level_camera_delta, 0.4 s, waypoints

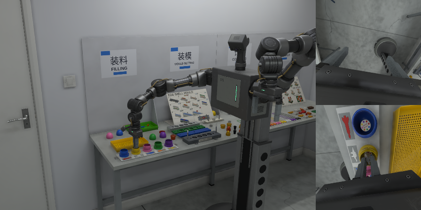R -152 799 1758, 0 100 0, -57 0 82, 13. L 448 373 1131, 0 100 0, -43 0 91, 110. Base. Camera 1660, 0 28 96, 100 0 0

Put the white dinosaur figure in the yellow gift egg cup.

R500520500500500500497 L500500500 B500500500
